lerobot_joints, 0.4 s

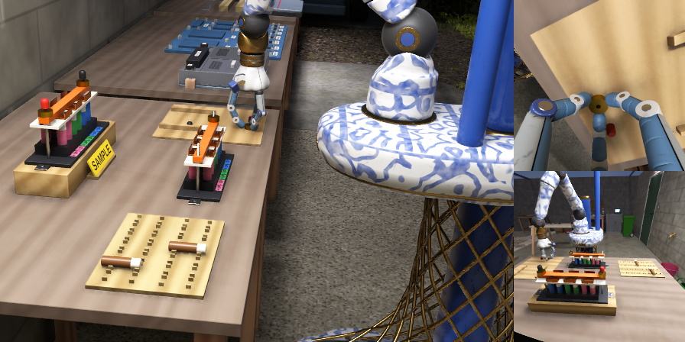R joints 11 37 -20 122 27 25 -1, 395 -186 22, 0 -1 -100, 62 -78 1, 23, tips 0 -21 146, 15 9 147, -18 10 147. Torso joints 591. Base. Camera 265 1389 557, 6 -92 -39, -99 -9 5
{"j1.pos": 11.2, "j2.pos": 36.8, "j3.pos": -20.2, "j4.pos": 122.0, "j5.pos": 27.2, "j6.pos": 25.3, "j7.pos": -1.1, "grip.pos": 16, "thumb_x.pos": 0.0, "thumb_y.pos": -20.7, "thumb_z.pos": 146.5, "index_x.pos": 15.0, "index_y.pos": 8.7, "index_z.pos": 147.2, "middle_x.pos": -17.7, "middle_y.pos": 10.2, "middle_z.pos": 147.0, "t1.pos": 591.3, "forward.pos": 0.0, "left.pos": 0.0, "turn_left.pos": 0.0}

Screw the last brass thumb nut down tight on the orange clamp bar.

{"j1.pos": 11.2, "j2.pos": 36.8, "j3.pos": -20.2, "j4.pos": 122.1, "j5.pos": 27.2, "j6.pos": 25.3, "j7.pos": -1.1, "grip.pos": 4, "thumb_x.pos": 0.0, "thumb_y.pos": -9.6, "thumb_z.pos": 141.5, "index_x.pos": -0.9, "index_y.pos": 0.0, "index_z.pos": 138.0, "middle_x.pos": -2.5, "middle_y.pos": 1.1, "middle_z.pos": 138.7, "t1.pos": 591.3, "forward.pos": 0.0, "left.pos": 0.1, "turn_left.pos": 0.0}
